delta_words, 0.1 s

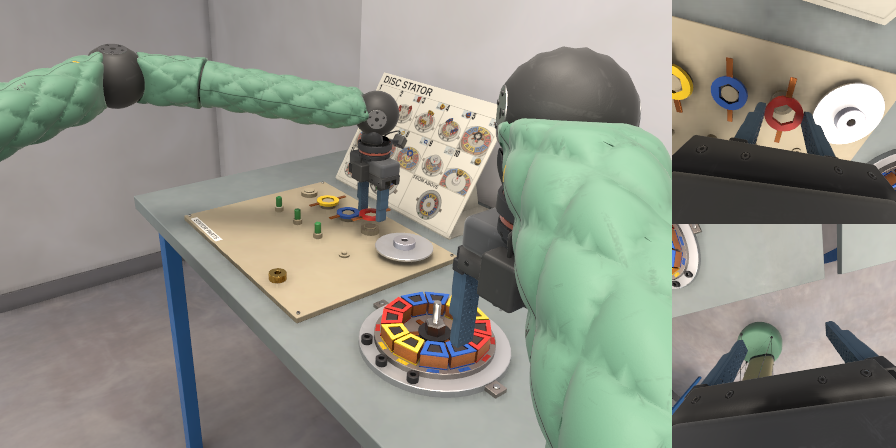R 151 314 382, 0 100 0, 57 0 -82, 110. L 83 524 1142, 0 100 0, 57 0 -82, 51. Camera 1437, 1 44 90, 100 -2 0

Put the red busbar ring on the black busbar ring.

R left 1 near 1 tipaway 0 L right 7 up 47 near 32 cw 5 close 10
